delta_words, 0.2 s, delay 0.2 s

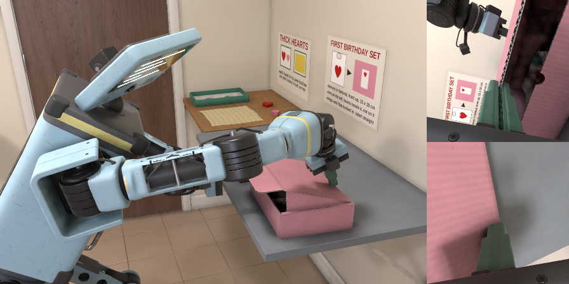R 328 572 1079, 32 92 22, 90 -37 22, 0. L 73 530 1079, 98 -2 19, 2 100 0, 2. Base. Camera 672, -1 37 93, 100 4 0

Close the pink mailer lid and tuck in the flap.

R down 1 away 1 tipnear 1 tipleft 2 L right 4 up 10 away 1 tipaway 1 tipright 6 close 1 B500500500
